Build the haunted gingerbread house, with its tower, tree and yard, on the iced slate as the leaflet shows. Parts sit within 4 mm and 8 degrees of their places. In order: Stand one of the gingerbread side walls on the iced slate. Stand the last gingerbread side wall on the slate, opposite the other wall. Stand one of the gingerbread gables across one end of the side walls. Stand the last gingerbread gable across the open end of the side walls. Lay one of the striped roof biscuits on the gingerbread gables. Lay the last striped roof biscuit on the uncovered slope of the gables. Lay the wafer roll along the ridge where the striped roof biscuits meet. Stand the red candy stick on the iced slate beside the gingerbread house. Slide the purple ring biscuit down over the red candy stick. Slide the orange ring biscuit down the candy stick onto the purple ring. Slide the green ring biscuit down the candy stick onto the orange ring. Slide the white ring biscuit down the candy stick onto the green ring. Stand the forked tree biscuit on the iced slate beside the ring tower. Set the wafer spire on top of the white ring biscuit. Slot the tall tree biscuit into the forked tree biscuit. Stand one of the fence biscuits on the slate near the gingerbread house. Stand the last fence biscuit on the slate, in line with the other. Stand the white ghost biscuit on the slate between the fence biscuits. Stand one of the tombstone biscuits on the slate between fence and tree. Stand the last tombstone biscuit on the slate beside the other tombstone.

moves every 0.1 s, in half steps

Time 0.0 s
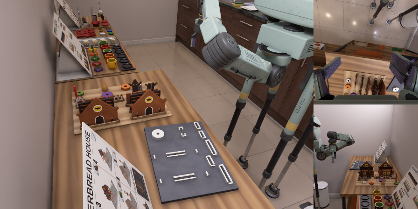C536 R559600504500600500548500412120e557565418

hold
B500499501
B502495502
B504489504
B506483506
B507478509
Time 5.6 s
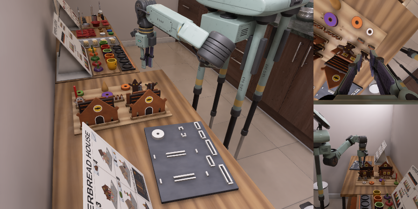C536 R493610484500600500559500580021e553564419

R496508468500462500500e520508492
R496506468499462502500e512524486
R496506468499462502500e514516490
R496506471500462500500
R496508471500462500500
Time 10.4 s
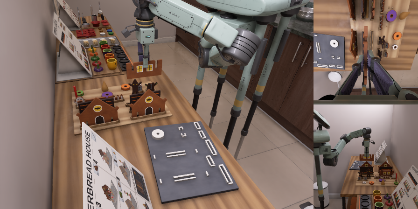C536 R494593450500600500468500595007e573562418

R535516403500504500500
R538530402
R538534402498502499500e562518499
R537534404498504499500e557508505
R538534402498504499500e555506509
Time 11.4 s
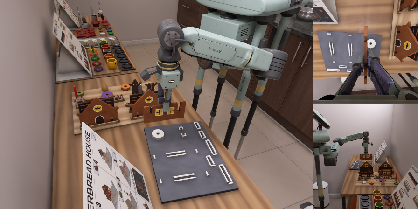C536 R514609397500600501475499597007e598575416

R534532405498504499500e515498506
R535532403e506510499
R537536401497504501500
R535534403497504501500
R534532405
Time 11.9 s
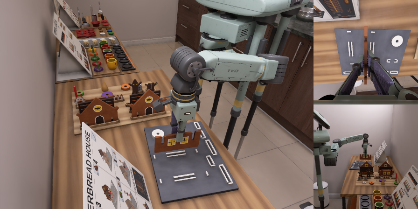C536 R524618371500600500478500598007e600578415

R530536418498502499500
R523538438498504499500
R511538466
R501536488
R498522499
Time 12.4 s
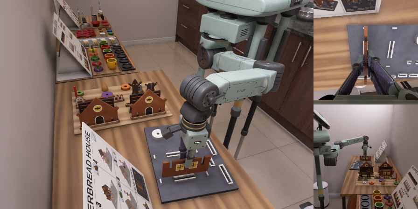C536 R529628357501600501480500598007e598584413

R500506500
hold
hold
R498508499
R498514499499498502500
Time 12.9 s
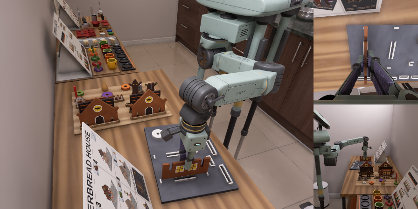C536 R530629357501600500480500598007e598584413

R500516500
R500514500
R500512500
R500510500
hold
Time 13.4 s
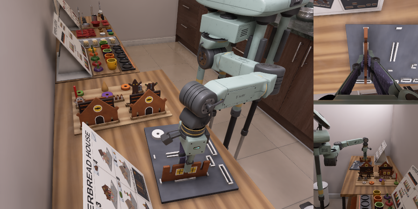C536 R529632357500600499479501598007e599586413

R500506500500500500511
hold
hold
hold
hold
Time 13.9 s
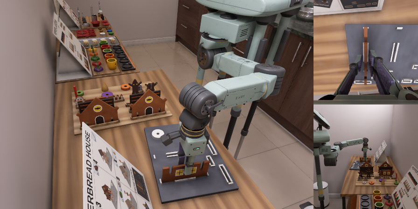C536 R529633357500600499479501598018e599586413

hold
R500482500
R496462502
R486438513
R472424527
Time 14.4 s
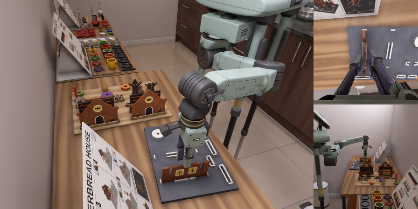C536 R528626358500600499479501598018e598583413

R452430545
R439452560503496499503
R431472569
R427486571500496500500
R422490575
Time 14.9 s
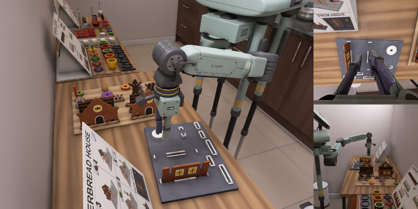C536 R510613376500600500476501597021e590575414

R422492575500498500500
R426492573502496501500
R426492573
R424492574502498501500
R424494574500496500500
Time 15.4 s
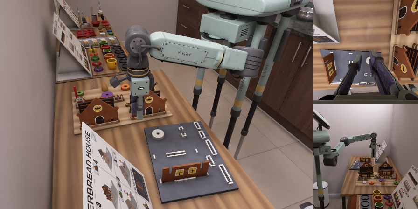C536 R489611396500600500474500597021e577571413

R424492574500496500500
R424490574
R423492573502498501500
R424492571502496501500
R424492574500496500500
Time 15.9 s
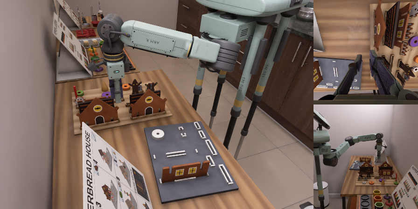C536 R468609417500600500471500596021e558568416

R426492573500496500500
R426492573
R427494571501498503500
R429500568499496502500
R436508561500496500500
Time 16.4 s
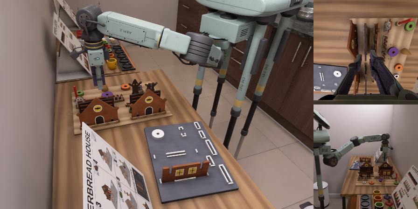C536 R450608434500600500468500595021e537566424

R449524550
R463540535
R477554523
R488558514
R494552505
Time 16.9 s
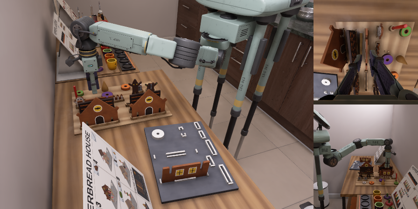C536 R441620443501600500467500594021e528571426

R498540503
R499522502
hold
R501500498
hold
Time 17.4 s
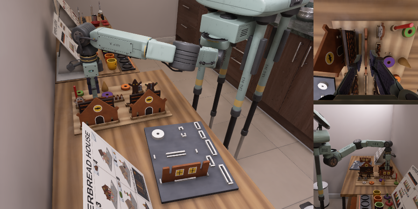C536 R440624444500600500467500595021e528573425

hold
hold
R500512500
R500524500
R499536502
R499540502
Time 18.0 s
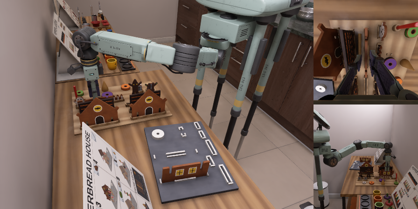C536 R440629444500600500467500594021e528575424

R499534502
R500520500
R500508500499498502500
hold
R500500500500500500500
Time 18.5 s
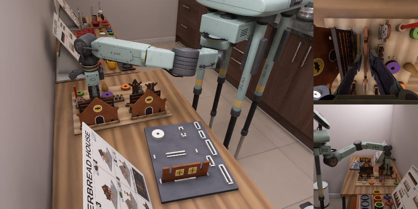C536 R440634444500600500467500594021e528577424

R500500500500500500487
hold
hold
hold
hold
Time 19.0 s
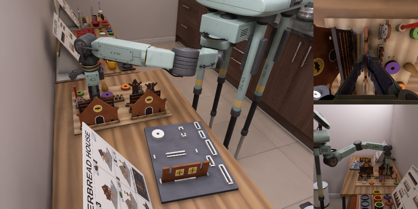C536 R440634444500600500467500594007e528577424

hold
R500484500
R500462500
R500430500
R501406498
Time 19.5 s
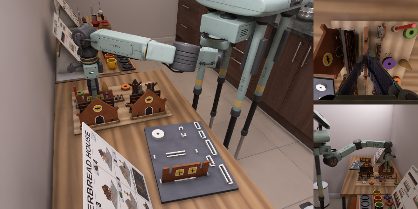C536 R440623444500600500466500594007e528574425

R504392498
R510392492
R525400481
R544416467
R566438451500504500500
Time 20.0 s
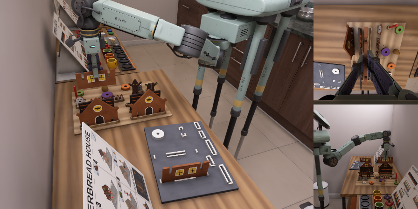C536 R448597438499600500467500594007e533562429

R580464441501506498500
R585488437501504498500
R589502435501504498500e585510461
R589508435500504500500
R587508434500504500500
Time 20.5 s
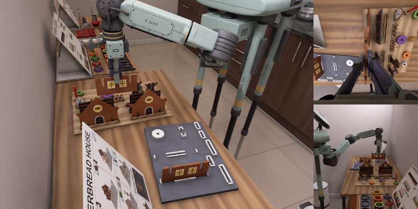C536 R471595421499600500471500596007e556561419

R586508435501504498500
R586508435499504497500
R590508433499504497500
R589506435501504498500
R589506435501504498500
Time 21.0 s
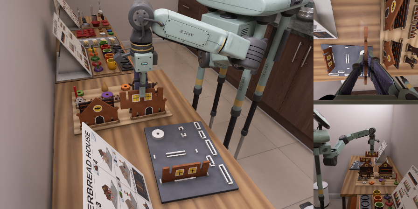C536 R495597403499600500475499597007e578565416

R586508435500504500500
R587512434500504500500
R585516437499504497500
R572526448499504497500
R557536459
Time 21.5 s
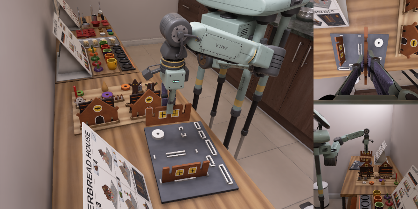C536 R517602387500600500479499598007e595571416

R544546467500502500500e540510508
R534554472e536506511
R522558482e527516504
R515564489
R509566494
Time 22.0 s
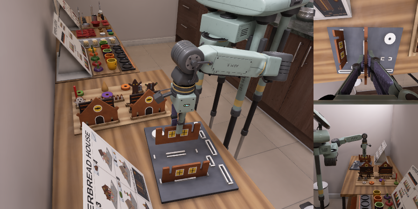C536 R524618382500600501479499598007e604576417

R504566498
R500554500
R500540500
R500522500
hold
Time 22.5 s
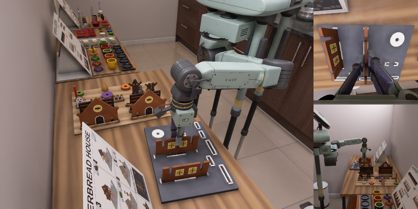C536 R524629381500600500479500598007e606582416

hold
hold
R500506500
R500514500
R500516500
R500512500
